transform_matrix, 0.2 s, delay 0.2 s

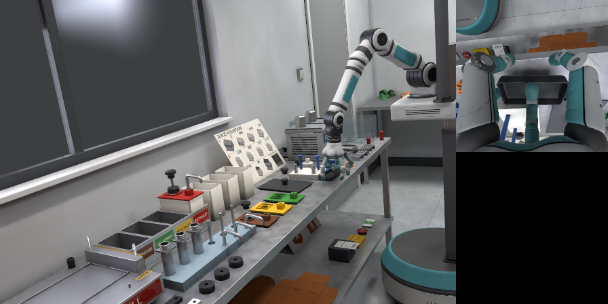R 353 487 39, 7 -1 -100, 85 52 5, 83, tips 0 -57 147, 54 -18 146, 44 58 148, 11 -15 113, -66 -23 148. Base. Camera -370 2267 616, 58 -79 -21, -82 -56 -14
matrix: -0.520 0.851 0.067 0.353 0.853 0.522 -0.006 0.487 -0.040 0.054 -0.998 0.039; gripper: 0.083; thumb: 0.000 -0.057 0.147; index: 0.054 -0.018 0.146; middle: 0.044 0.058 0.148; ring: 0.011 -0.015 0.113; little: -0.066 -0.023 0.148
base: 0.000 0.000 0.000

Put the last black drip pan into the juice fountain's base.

matrix: -0.520 0.851 0.068 0.353 0.853 0.522 -0.006 0.488 -0.041 0.055 -0.998 0.104; gripper: 0.067; index: 0.054 -0.017 0.147; middle: 0.036 0.050 0.148; little: -0.056 -0.017 0.149
